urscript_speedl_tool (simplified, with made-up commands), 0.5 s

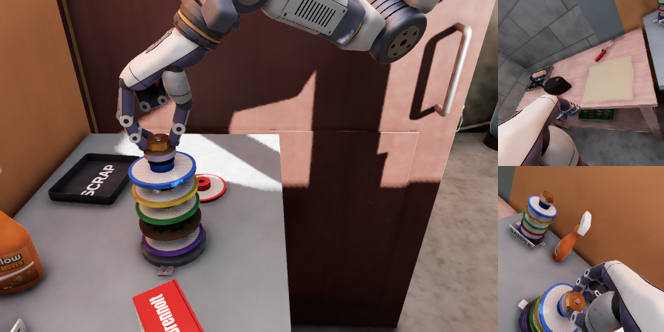R -122 223 444, -2 100 1, -100 -2 -5, 21, tips 16 30 124, 25 67 125, 5 63 124, -10 40 58, -21 40 53. L 246 193 -18, 0 100 0, 85 0 53, 96, tips 15 12 123, 21 -106 124, 4 -106 125, -13 -107 122, -28 -104 102. Base. Camera 410, -1 52 85, 100 1 0

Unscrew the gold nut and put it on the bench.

right: speedl(in_tool([0.000, -0.001, 0.001, 0.00, 0.05, -1.90]), a=5)
right: rq_move(233)
right: set_thumb([-0.010, -0.085, 0.045])
right: set_index([0.011, 0.050, 0.020])
right: set_middle([0.002, 0.036, 0.019])
right: set_ring([0.000, -0.001, 0.001])
right: set_little([0.000, 0.000, 0.000])
left: speedl(in_tool([0.000, 0.000, 0.000, 0.00, 0.00, 0.00]), a=5)
left: rq_move(0)
left: set_thumb([0.000, 0.000, 0.000])
left: set_index([0.000, 0.000, 0.000])
left: set_middle([0.000, 0.000, 0.000])
left: set_ring([0.000, 0.000, 0.000])
left: set_little([0.000, 0.000, 0.000])
set_base([0.000, 0.000, 0.000])
